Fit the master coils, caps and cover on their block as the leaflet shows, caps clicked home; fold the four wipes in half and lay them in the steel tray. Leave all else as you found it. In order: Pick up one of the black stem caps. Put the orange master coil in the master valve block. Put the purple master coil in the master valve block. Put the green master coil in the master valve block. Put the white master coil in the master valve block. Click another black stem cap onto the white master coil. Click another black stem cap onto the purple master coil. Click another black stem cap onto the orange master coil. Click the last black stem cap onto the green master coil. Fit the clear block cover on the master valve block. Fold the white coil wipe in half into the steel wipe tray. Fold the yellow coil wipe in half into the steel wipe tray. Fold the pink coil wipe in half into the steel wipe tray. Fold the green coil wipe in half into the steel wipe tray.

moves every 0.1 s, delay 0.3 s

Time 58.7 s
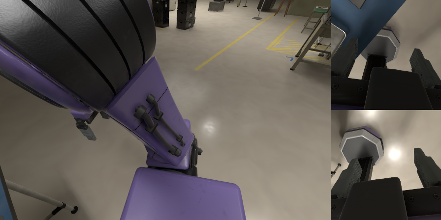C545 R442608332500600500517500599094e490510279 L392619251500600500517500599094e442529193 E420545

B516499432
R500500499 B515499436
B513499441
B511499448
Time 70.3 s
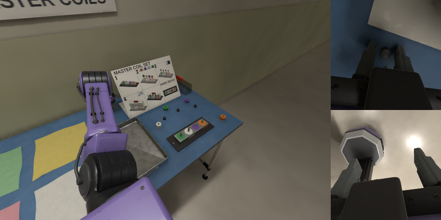C542 R624609206500600500558500418094e552511209 L422654425522595522571500430035e448562349 E555542

hold
hold
hold
hold
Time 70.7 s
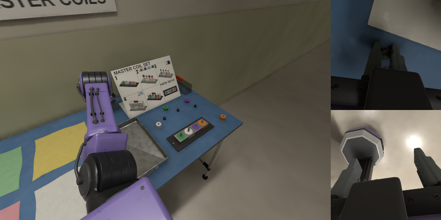C542 R624609206500600500558500418094e552511210 L422654426522595522571500430018e448563350 E555542

hold
L499493498
L498486497
L495474494
L494467491
L495462488
L498462485
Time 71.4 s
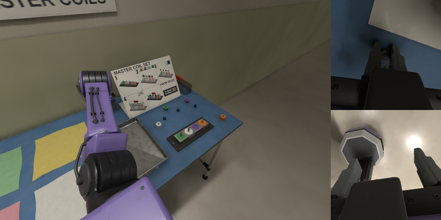C542 R624609206500600500558500418094e552511209 L421652425522595523572500430018e448561349 E555542

L504465479499502500500e515465490
L512469472499504500500e524463489
L521475463499506500500e532460487
L529479457499507500500e534459483
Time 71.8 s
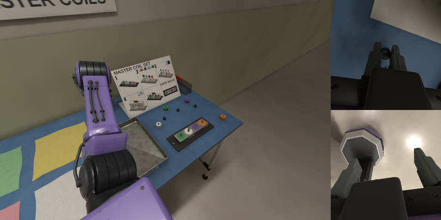C542 R624609206500600500558500418094e552511210 L420641422522595523572501430018e450552347 E555542

L535482453499508500500e534459479
L538484451499509499500e539464478
L541486451499509499500e541467477
L544488452499509499500e540470474
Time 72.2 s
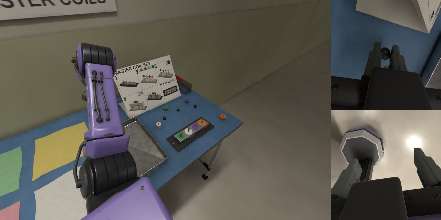C542 R624609206500600500558500418094e552511209 L425632411522595522568501427018e460539343 E555542

L547489455499509500500e536472471
L549491458499510500500e533475469
L549492461499511500500e530479469
L549494464499512500500e527482470
